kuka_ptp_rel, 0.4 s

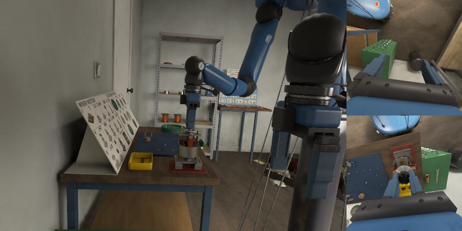R joints -32 14 95 0 -109 33, 453 16 180, 0 0 -100, 3 100 0, 29. L joints 48 9 106 0 -115 -48, 346 511 201, 0 0 -100, 0 100 0, 94. Torso joints 834. Base. Camera 589 848 350, -8 -98 -16, -100 7 6

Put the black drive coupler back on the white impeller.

R: PTP_REL {A1 0.32, A2 0.09, A3 -0.66, A4 0.43, A5 0.43, A6 -0.18}
R: GRIP(43.9)
L: PTP_REL {A1 -0.08, A2 0.10, A3 -0.19, A4 -0.03, A5 0.05, A6 0.06}
